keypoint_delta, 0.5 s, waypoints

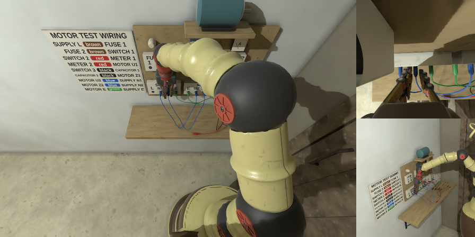R -55 561 580, -1 97 25, 100 1 0, 20. Base. Camera 742, 0 81 59, 100 0 0

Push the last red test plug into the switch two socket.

R506475479495501498504500503 B500500500
